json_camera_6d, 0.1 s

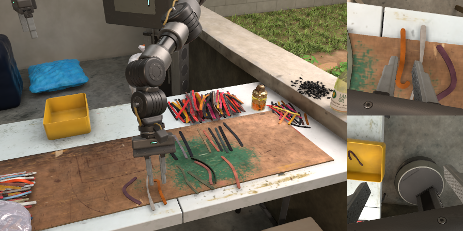R -533 -312 1144, 4 86 51, -59 -39 71, 110. L -44 173 834, 10 99 13, -99 11 -12, 22. Camera 616, -4 -86 -52
{"right": {"position": [-0.533, -0.312, 1.144], "rotation": [-0.808, 0.331, -0.488, -0.588, -0.395, 0.706], "gripper": 0.110}, "left": {"position": [-0.044, 0.173, 0.834], "rotation": [0.128, 0.114, -0.985, -0.987, 0.114, -0.115], "gripper": 0.022}}

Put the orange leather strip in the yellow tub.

{"right": {"position": [-0.534, -0.312, 1.145], "rotation": [-0.808, 0.331, -0.487, -0.588, -0.395, 0.706], "gripper": 0.110}, "left": {"position": [-0.041, 0.179, 0.834], "rotation": [0.126, 0.109, -0.986, -0.987, 0.112, -0.114], "gripper": 0.022}}
